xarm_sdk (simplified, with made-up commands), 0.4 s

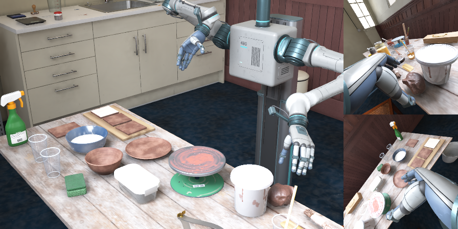R 478 -24 343, 57 70 -44, 45 -71 -54, 93, tips 15 -10 122, 21 103 119, 4 105 123, -13 105 119, -28 101 98. L 573 520 117, 42 0 -91, -53 -81 -25, 93, tips 15 10 122, 21 -103 119, 4 -105 123, -13 -106 119, -28 -102 98. Camera 1661 1198 840, -61 -69 -40, -74 67 -3
right.set_servo_cartesian([477.6, -24.3, 343.2, -129.0, -46.2, -9.1])
right.set_gripper_position(850)
right.move_thumb(14.8, -9.7, 122.0)
right.move_index(21.3, 103.4, 119.1)
right.move_middle(3.9, 105.1, 122.9)
right.move_ring(-12.6, 105.4, 119.5)
right.move_little(-28.4, 101.5, 98.4)
left.set_servo_cartesian([573.5, 520.2, 117.0, -164.8, -20.2, -38.2])
left.set_gripper_position(850)
left.move_thumb(15.0, 9.8, 122.0)
left.move_index(21.3, -103.4, 119.0)
left.move_middle(4.0, -104.9, 122.9)
left.move_ring(-12.6, -105.6, 119.4)
left.move_little(-28.3, -101.5, 98.4)

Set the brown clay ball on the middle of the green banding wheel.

right.set_servo_cartesian([477.7, -24.3, 343.1, -129.0, -46.2, -9.1])
left.set_servo_cartesian([584.5, 521.6, 78.9, -165.2, -20.0, -37.6])
